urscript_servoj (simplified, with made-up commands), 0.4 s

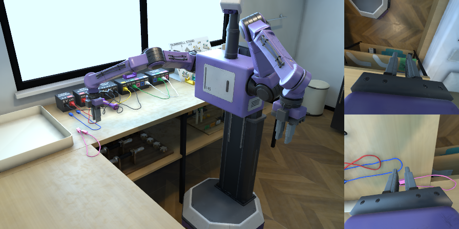R joints 110 -10 -51 69 79 -78 -27, 587 -422 69, 0 0 -100, -6 100 0, 20. L joints 160 -14 -57 114 49 -81 -42, 330 486 276, 0 0 -100, 0 100 0, 24. Torso joints 682. Base. Camera 1181 923 801, -57 -69 -45, -77 64 0
right: servoj([1.9113, -0.1777, -0.8834, 1.2115, 1.3807, -1.3670, -0.4634])
right: rq_move(201)
left: servoj([2.7988, -0.2383, -0.9950, 1.9872, 0.8516, -1.4196, -0.7246])
left: rq_move(191)
set_torso([0.682])
set_base([0.000, 0.000, 0.0000])

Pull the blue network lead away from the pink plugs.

right: servoj([1.8370, -0.1544, -0.8553, 1.1858, 1.3784, -1.2853, -0.4980])
left: servoj([2.7991, -0.2383, -0.9954, 1.9878, 0.8515, -1.4189, -0.7254])
set_base([0.000, 0.000, -0.0002])
